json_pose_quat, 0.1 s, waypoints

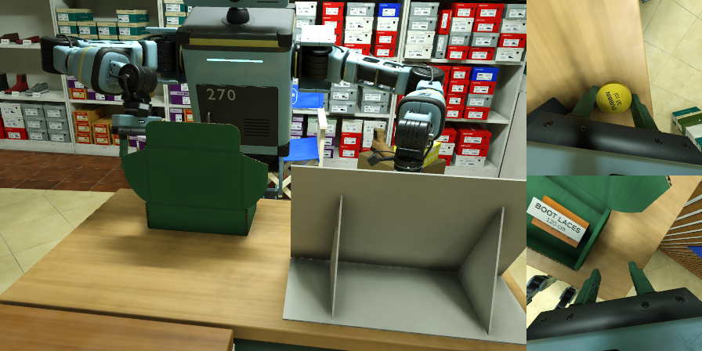R 500 -188 121, 27 0 -96, 67 -71 19, 50. L 460 477 13, 0 1 -100, -86 51 0, 57. Base. Camera 1448 227 494, -92 -9 -37, -11 99 2
{"right": {"position": [0.500, -0.188, 0.121], "rotation": [0.053, 0.917, 0.375, 0.128], "gripper": 0.050}, "left": {"position": [0.460, 0.477, 0.013], "rotation": [0.003, -0.496, 0.868, 0.003], "gripper": 0.057}, "base": [0.000, 0.000, 0.000]}

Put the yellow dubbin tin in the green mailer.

{"right": {"rotation": [0.052, 0.917, 0.375, 0.128], "gripper": 0.051}, "left": {"position": [0.460, 0.477, 0.043], "rotation": [0.005, -0.497, 0.868, 0.002], "gripper": 0.053}}
